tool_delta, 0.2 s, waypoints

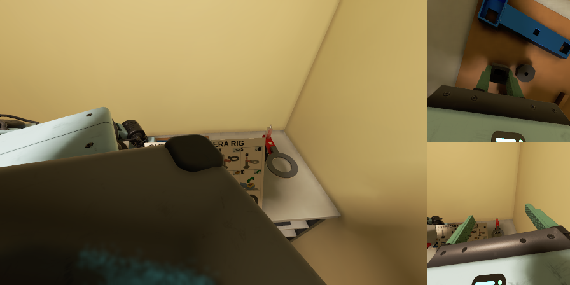R 297 28 32, -2 7 100, 98 -20 3, 110. L -335 558 505, -6 96 28, 98 0 21, 31. Base. Head 57 43. Camera 1399, 0 69 73, 100 0 0

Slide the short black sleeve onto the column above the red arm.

R500500500 L506510472499500504469 B500500500 E499500
